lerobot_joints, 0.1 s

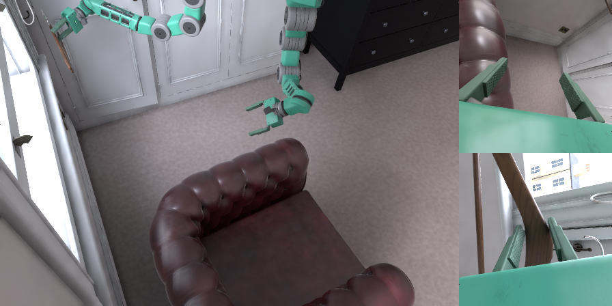R joints 84 7 46 51 100 -89 42, 288 -833 524, 95 -23 -19, 20 -1 98, 45. L joints 20 -20 31 110 120 -151 -163, 374 172 452, 17 -76 -62, -84 -44 30, 104. Torso joints 206. Base. Camera 1425 418 1661, -57 -18 -80, -35 94 4
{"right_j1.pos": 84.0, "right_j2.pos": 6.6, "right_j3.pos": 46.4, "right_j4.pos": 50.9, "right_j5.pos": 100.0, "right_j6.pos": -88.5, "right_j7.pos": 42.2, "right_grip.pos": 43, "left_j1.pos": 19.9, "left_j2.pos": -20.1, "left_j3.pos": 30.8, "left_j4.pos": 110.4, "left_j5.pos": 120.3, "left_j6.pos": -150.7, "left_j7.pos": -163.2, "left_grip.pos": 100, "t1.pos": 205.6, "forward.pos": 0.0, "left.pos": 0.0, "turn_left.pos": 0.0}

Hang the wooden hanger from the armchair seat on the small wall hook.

{"right_j1.pos": 84.3, "right_j2.pos": 7.7, "right_j3.pos": 45.7, "right_j4.pos": 50.1, "right_j5.pos": 100.6, "right_j6.pos": -88.6, "right_j7.pos": 41.1, "right_grip.pos": 34, "left_j1.pos": 19.9, "left_j2.pos": -20.1, "left_j3.pos": 30.8, "left_j4.pos": 110.4, "left_j5.pos": 120.3, "left_j6.pos": -150.7, "left_j7.pos": -163.2, "left_grip.pos": 100, "t1.pos": 205.6, "forward.pos": 0.0, "left.pos": 0.0, "turn_left.pos": 0.0}
